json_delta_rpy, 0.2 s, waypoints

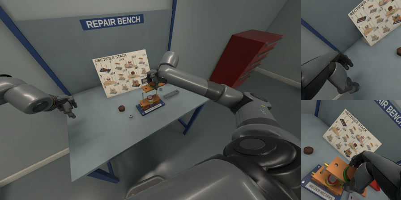R 599 -216 190, 1 -1 -100, 98 21 1, 50, tips 16 12 124, 26 78 125, 6 78 125, -13 42 57. L 559 246 172, 1 -1 -100, -99 -13 -1, 53, tips 17 -11 123, 27 -81 125, 6 -81 124, -13 -40 66. Base. Head -20 47. Camera 126 -27 593, 64 -23 -73, -34 -94 0

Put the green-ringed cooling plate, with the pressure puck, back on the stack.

{"right": {"position": {"x": -2.1, "y": 8.3, "z": -0.2}, "grip": 0.36, "thumb": {"thumb_x": 3.4, "thumb_y": 32.2, "thumb_z": -7.2}, "index": {"index_x": -0.9, "index_y": -17.2, "index_z": -3.0}, "middle": {"middle_x": 0.0, "middle_y": -16.4, "middle_z": -4.5}, "ring": {"ring_x": 0.2, "ring_y": -0.8, "ring_z": 0.4}}, "left": {"position": {"x": -0.7, "y": 0.2, "z": 0.3}, "thumb": {"thumb_x": 0.1, "thumb_y": 0.5, "thumb_z": 0.0}, "index": {"index_x": 0.4, "index_y": -0.5, "index_z": 0.0}, "middle": {"middle_x": 0.0, "middle_y": -0.6, "middle_z": 0.0}, "ring": {"ring_x": -0.1, "ring_y": 0.0, "ring_z": -0.4}}, "head": {"pan": 0.2, "tilt": 0.0}}
